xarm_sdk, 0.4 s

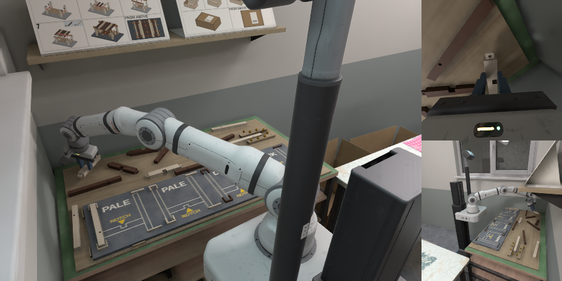R 774 396 66, 35 -3 -94, 62 76 21, 25. Base. Camera -311 446 751, 74 -43 -51, -51 -86 -1
arm.set_servo_cartesian([774.4, 396.2, 66.5, 167.6, 16.6, 137.0])
arm.set_gripper_position(193)
base.move(0.0, 0.0, 0.0)

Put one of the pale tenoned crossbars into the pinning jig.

arm.set_servo_cartesian([675.9, 388.0, 69.7, 171.8, 13.4, 123.3])
arm.set_gripper_position(0)
base.move(-0.2, 0.0, 0.0)
